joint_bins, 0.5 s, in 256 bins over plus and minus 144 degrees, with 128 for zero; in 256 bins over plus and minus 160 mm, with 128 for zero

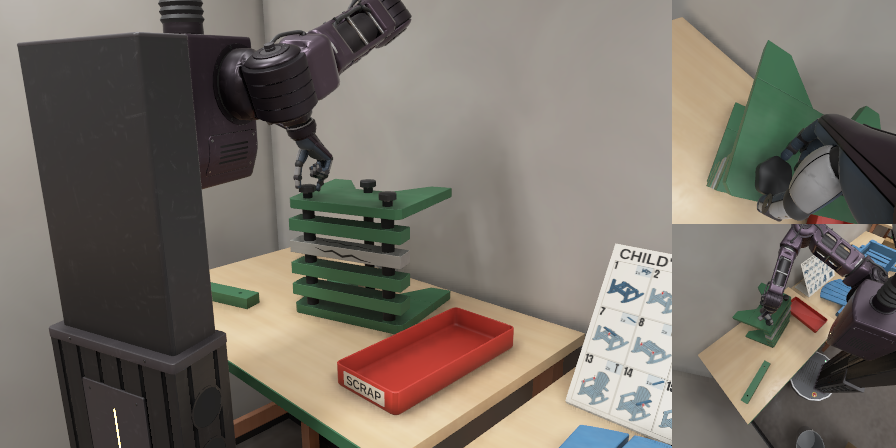R joints 113 9 -123 113 81 -67 125, 428 28 1045, -24 10 -96, 90 -35 -26, 27, tips 12 12 105, 12 66 105, 5 36 62, -9 34 55, -18 33 49. Torso joints 766. Base. Camera -636 -665 1290, 83 49 -26, 50 -87 -4

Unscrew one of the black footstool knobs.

131 119 123 117 154 125 164 84 128 128 128 128 128 128 128 128 128 128 128 128 128 128 128 129 128 128 128
